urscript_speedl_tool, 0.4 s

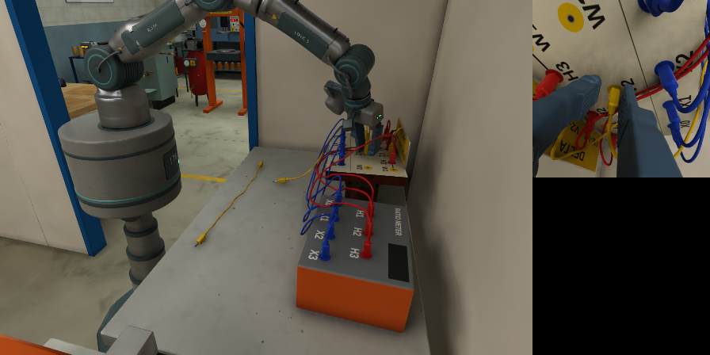R 265 359 875, 25 93 28, -64 -5 76, 26. Base. Camera 532, -1 46 89, 100 2 0

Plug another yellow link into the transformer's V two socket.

speedl(in_tool([-0.010, 0.003, -0.046, 0.00, 0.00, 0.00]), a=5)
rq_move(180)
set_base([0.000, 0.000, 0.000])
